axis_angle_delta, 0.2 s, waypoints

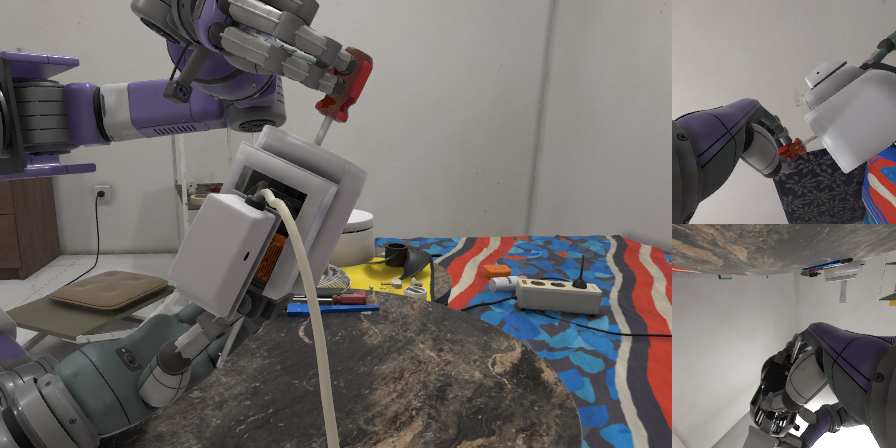R 701 108 240, 55 46 70, -41 87 -26, 76, tips 22 4 124, 21 95 125, 4 95 125, -12 94 122. L 732 164 400, 82 40 -40, -49 86 -13, 19, tips 13 -29 124, 23 -63 125, 6 -64 125, -10 -43 55. Camera 960 -124 375, -60 77 -23, 79 62 2

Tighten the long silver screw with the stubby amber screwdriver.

right position: 0.1 0.1 0.3; rotation: 0.93 0.05 -0.37 0.3; gripper: 6.1; thumb: -0.4 5.9 -1.9; index: 0.0 -3.9 -0.3; middle: 0.0 -2.0 -0.2; ring: 0.1 -1.0 0.0
left position: -0.2 0.0 -0.4; rotation: -0.19 -0.30 -0.94 17.1; gripper: 0.4; thumb: 0.5 -1.5 -0.5; index: -0.1 0.9 -0.3; middle: 0.0 0.5 -0.2; ring: 0.0 0.0 0.0
